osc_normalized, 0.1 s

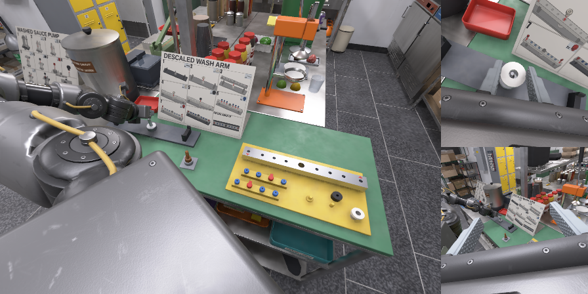R 326 12 580, 20 97 -11, 97 -19 15, 110. L 277 752 112, 54 53 -66, 70 -72 0, 40. Base. Head 50 49. Camera 101 60 627, 42 50 -75, 76 -64 0

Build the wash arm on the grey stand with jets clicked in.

[0.000, 0.000, 0.000, 0.000, 0.000, 0.000, -1.00, 0.004, 0.004, -0.045, 0.000, 0.000, 0.000, 0.98, 0.000, 0.000, 0.000, 0.000, 0.000]
